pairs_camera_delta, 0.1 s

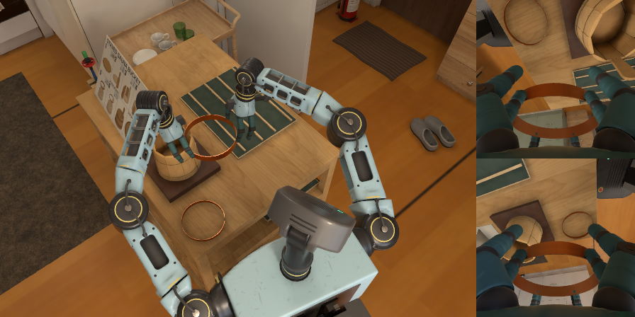R 0 -104 1284, -15 62 77, 36 76 -54, 80, tips 19 -48 131, 19 48 131, -19 49 131, -19 -49 131. L -178 -42 1252, 23 49 84, -36 -76 54, 79, tips 18 47 131, 19 -48 131, -19 -49 131, -19 49 131. Base. Camera 1328, -5 -57 -82

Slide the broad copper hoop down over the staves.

R: position x=-3 y=+1 z=-1 rotation rx=-0.1 ry=-0.2 rz=+0.0 grip=+1 thumb thumb_x=+0 thumb_y=+0 thumb_z=+0 index index_x=+0 index_y=+1 index_z=+0 middle middle_x=+0 middle_y=-10 middle_z=+1 ring ring_x=+0 ring_y=+11 ring_z=+1 | L: position x=+3 y=-1 z=+1 rotation rx=+0.1 ry=+0.2 rz=-0.2 grip=+1 thumb thumb_x=+0 thumb_y=+1 thumb_z=+0 index index_x=+0 index_y=+0 index_z=+0 middle middle_x=+0 middle_y=+10 middle_z=+1 ring ring_x=+0 ring_y=-8 ring_z=+0 | base forward=+0 left=+40 turn_left=-3.5
